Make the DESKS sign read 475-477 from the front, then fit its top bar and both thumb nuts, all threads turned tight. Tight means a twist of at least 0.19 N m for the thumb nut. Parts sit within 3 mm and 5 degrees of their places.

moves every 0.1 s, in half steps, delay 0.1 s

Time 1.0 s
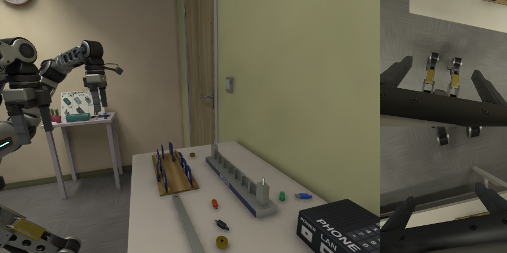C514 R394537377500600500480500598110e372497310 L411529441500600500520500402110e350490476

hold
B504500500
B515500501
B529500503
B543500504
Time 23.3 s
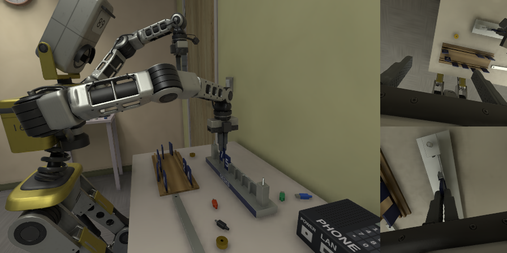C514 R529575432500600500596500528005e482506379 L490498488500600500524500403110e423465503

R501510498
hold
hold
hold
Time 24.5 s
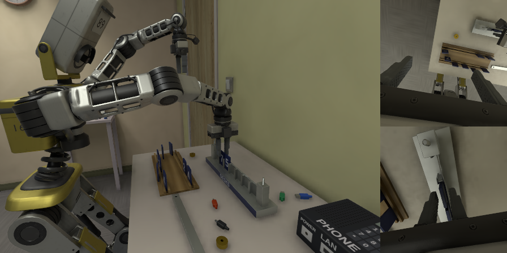C514 R529580432500600500596500528022e482507380 L491498488500600500524500403110e423465503

R497462500
R482434497500502500500
R463416492
R432438484500504500500
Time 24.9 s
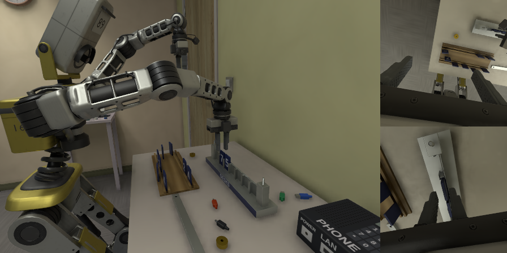C514 R528572432500600500596500527022e482502378 L491498488500600500524500403110e423465503

R404476477499506502503
R388496472499508502500e479442439
R379500471499508502500e474444445
R373500469499508502500e472450451
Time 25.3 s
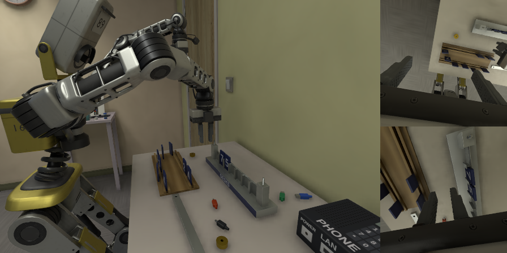C514 R509564427501600500597499523025e478488365 L491498488500600500524500403110e423465503

R373502469502508501500e471456458
R375502470502508501500e470458467
R375502470499510502500e470460480
R397522474499508502500e481474495
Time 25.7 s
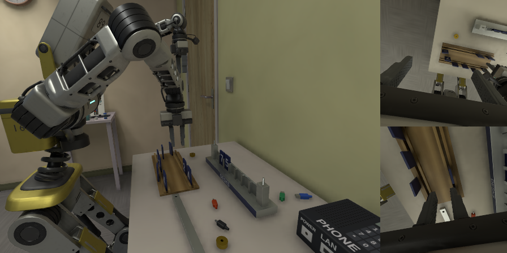C514 R482564421501600501598499517025e472478356 L491498488500600500524500403110e424465503

R426548482
R459556491500502503500
R484546498
R497526500
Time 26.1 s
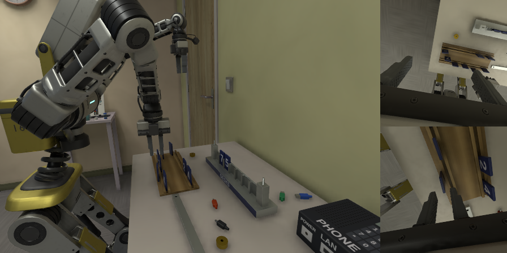C514 R465572416500600500599500513025e470475358 L491498488500600500524500403110e424465503

R500510500
hold
hold
R502512501
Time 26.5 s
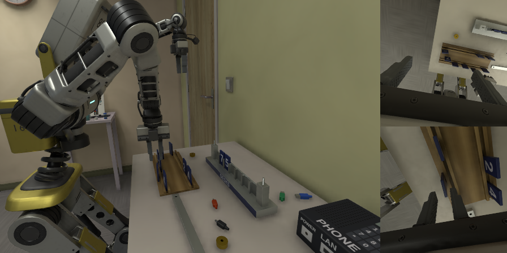C514 R465575416500600500599500513025e471476359 L491498488500600500524500403110e423465503

R502526501
R500534500
R500534500
R501526498e515524504
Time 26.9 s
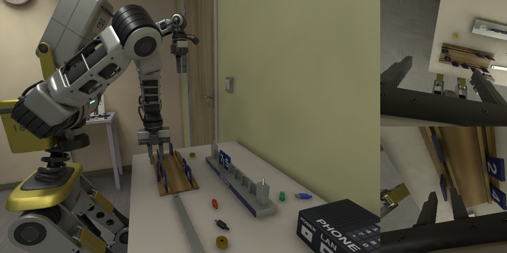C514 R465580417500600500599500513025e473478362 L491498488500600500524500403110e423465503

R502516501e515524496
R502508501e508512496
Re503504500
hold
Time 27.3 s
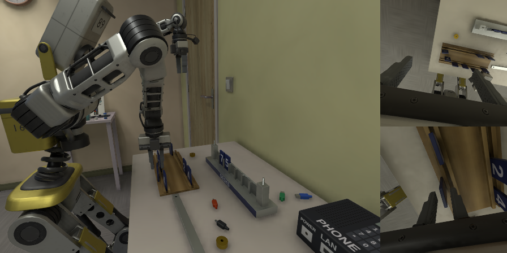C514 R465584417500600500599500513025e475482362 L491498488500600500524500403110e423465503

R500500500500500500475
R500500500
hold
hold
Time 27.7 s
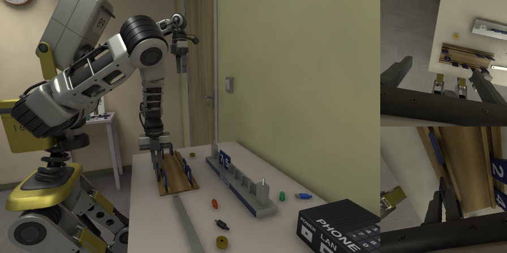C514 R465584417500600500599500513005e475483362 L491498488500600500524500403110e423465503

hold
hold
R500480500
R501456498
R509422494
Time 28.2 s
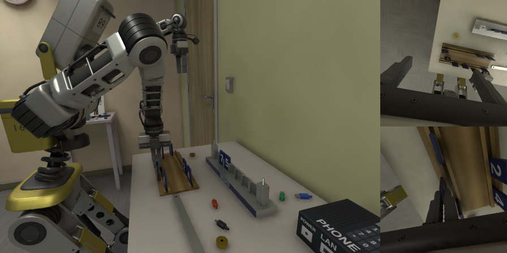C514 R465581417500600500599500513005e475482361 L491498488500600500524500403110e423465503

R524400488498498499500
R558412474500496500500
R591442456499496502500
R612472445499494502500
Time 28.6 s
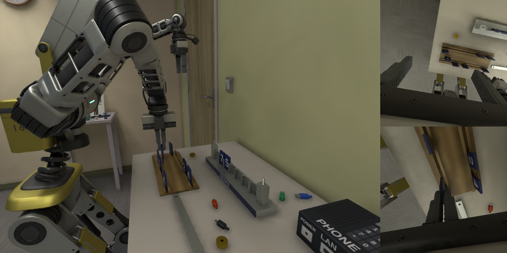C514 R474563412500600501599500515005e470477349 L490498488500600500524500403110e423465503

R619492442498494499500
R620500441498494499500e510546460
R622502439498494499500
R622502439500494497500
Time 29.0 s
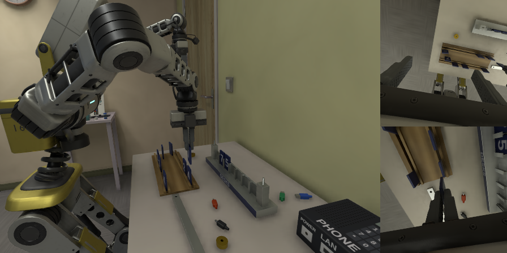C514 R499561400499600500598501519005e471485337 L490498488500600500524500403110e423465503

R622500442500494497500
R622500442498494499500
R622502442500494500500
R613502448501494498500
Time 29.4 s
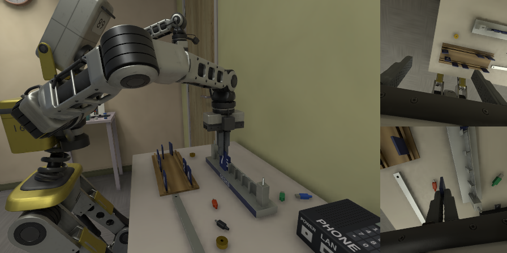C514 R525561387499600500597501523005e474493336 L491498488500600500524500403110e423465503

R599502455500494497500
R569506469
R538510483
R518506496500498497500
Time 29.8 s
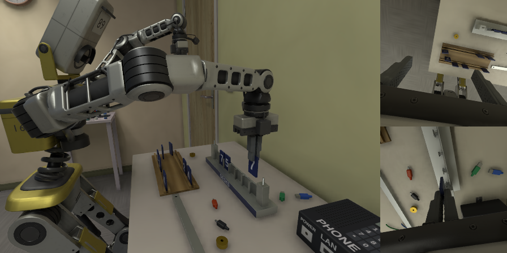C514 R543562378499600500596501526005e479500344 L491498488500600500524500403110e423465503

R507502500
hold
hold
R502518501
R500536503
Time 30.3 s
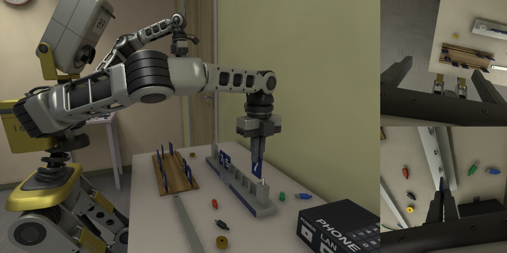C514 R545562377500600500596500527005e480501345 L491498488500600500524500403110e424465503

R499546502e505510504
R500550500e505514504
R500550500
R500552500
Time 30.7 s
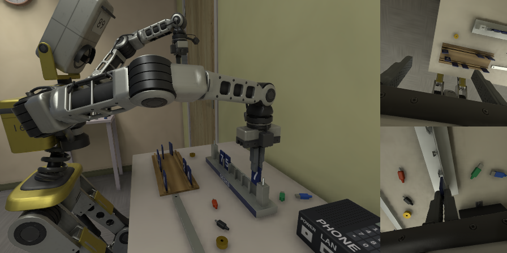C514 R545571378500600500596500527005e481504346 L491498488500600500524500403110e423465503

R500542500
R500526500
R500512500
hold
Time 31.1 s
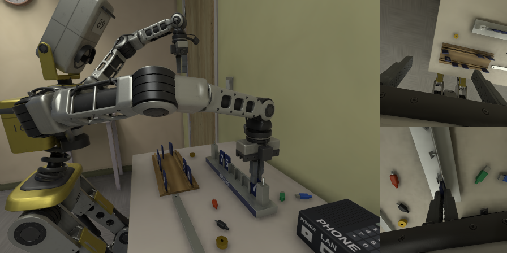C514 R545580378500600500596500527005e482508346 L491498488500600500524500403110e423465503

hold
hold
hold
R500500500500500500517
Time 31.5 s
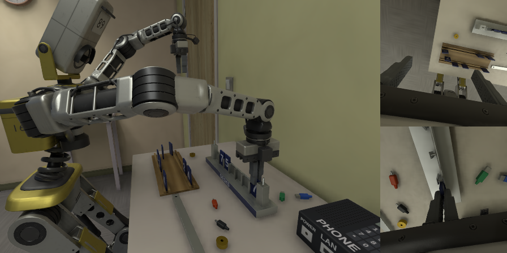C514 R545580378500600500596500527005e482508346 L490498488500600500524500403110e423465503

hold
hold
hold
R500490500
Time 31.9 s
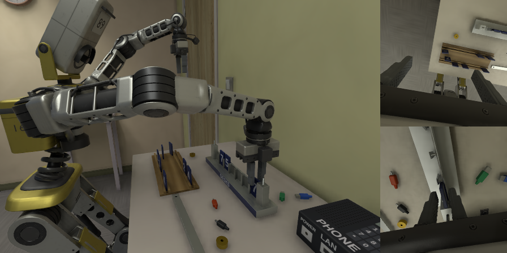C514 R545580378500600500596500527022e482508346 L491498488500600500524500403110e423465503

R500470500
R486448505
R460428513
R429436524
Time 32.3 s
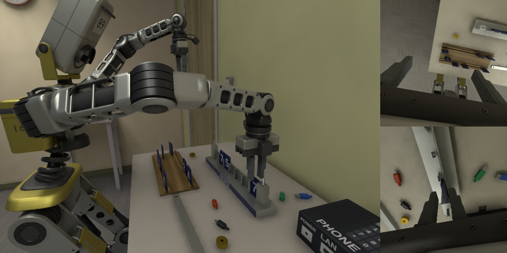C514 R544576378500600500596500527022e481505345 L491498488500600500524500403110e424465503

R399468534499500502500
R380494539499498502503e470476447
R371500540e474486452
R370500542e477484465
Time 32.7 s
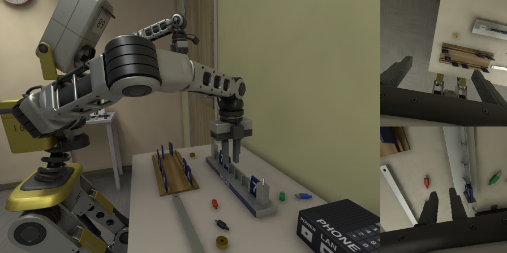C514 R524566385500600500596500528022e474496334 L491498488500600500524500403110e424465503

R370500542e482480481
R370502542e486480492
R369502544e492478504
R379510541e501482516
